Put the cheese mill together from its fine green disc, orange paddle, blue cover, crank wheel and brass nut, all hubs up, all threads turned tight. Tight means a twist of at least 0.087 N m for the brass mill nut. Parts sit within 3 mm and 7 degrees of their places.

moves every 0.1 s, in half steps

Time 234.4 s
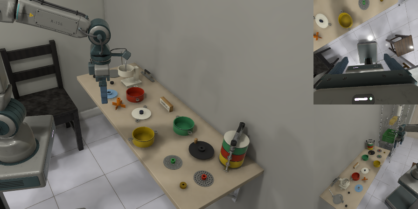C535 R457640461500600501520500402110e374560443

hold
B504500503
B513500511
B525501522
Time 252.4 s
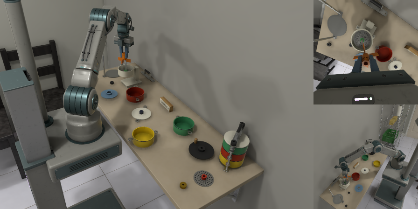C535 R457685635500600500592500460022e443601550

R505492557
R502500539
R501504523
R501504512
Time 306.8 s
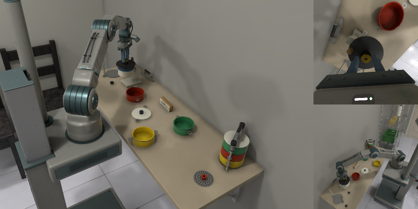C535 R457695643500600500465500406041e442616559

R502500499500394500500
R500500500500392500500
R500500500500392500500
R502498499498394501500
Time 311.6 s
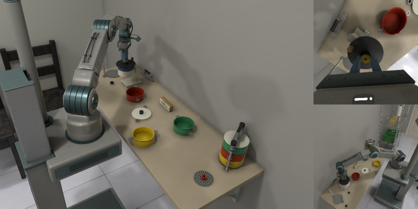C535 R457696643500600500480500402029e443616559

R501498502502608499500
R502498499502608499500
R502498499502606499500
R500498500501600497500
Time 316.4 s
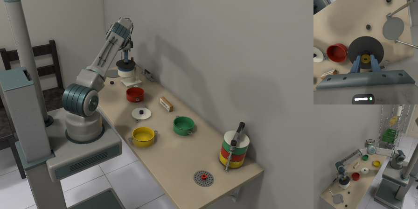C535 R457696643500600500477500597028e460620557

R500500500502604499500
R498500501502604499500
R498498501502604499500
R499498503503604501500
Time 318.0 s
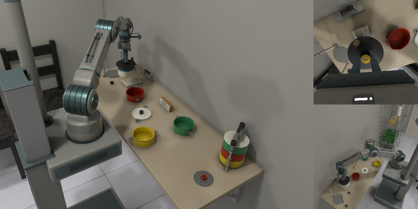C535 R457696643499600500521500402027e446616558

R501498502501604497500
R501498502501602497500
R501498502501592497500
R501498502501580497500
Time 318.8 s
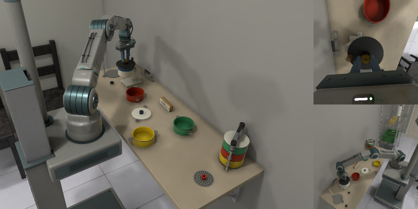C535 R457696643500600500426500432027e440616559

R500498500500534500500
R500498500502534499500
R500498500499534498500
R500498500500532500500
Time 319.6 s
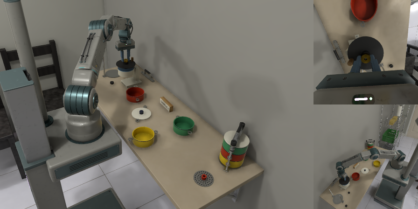C535 R457696643500600500411500455027e439617560

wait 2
R499500498500506500500
R499500498500516500500
R499500498500518500500
R501500497500518500500
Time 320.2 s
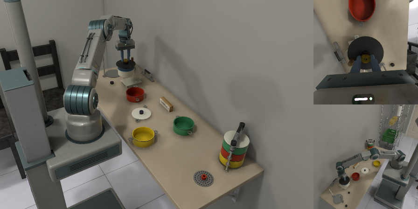C535 R457696643500600500408500460028e439617559

hold
R499500498
R499500498498506501500
hold
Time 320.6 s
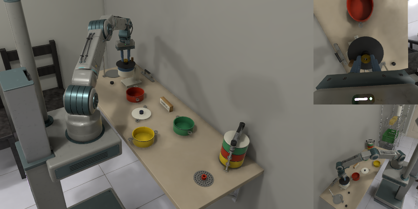C535 R457696643500600500407500464028e438617560

hold
R499500498500504500532
hold
hold
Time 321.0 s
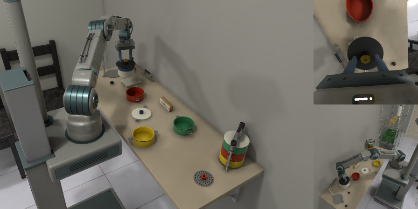C535 R457696643500600500406500465060e438617560

hold
R501496502
R500482500
R501466497
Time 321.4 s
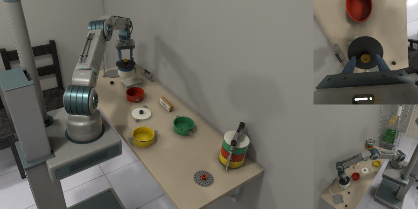C535 R457695643500600500406500466060e438617559

R497446485
R495434472
R490434453
R489446440
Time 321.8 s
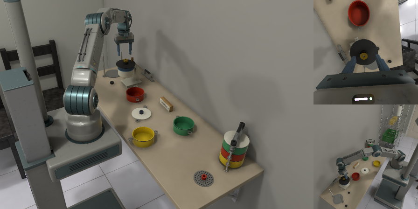C535 R456683638500600500406500466060e437605554

R490460442
R492470452
R492480467
R495486479
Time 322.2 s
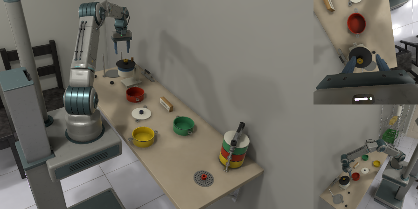C535 R454676627500600500406500466060e434593545

R499494488
hold
R500500500
hold
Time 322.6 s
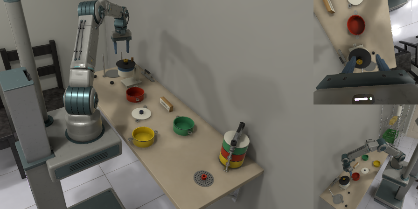C535 R454675626500600500406500466060e433592544

hold
hold
hold
hold
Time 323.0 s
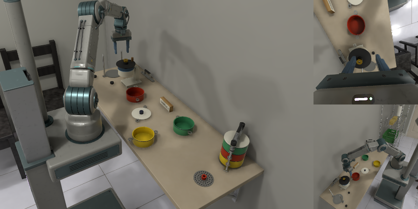C535 R454675626500600500406500466060e433592544

hold
hold
hold
hold
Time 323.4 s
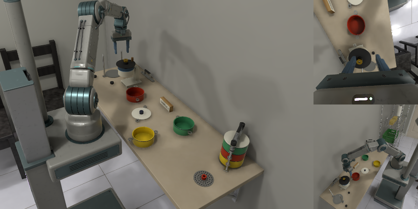C535 R454675626500600500406500466060e433592544

done
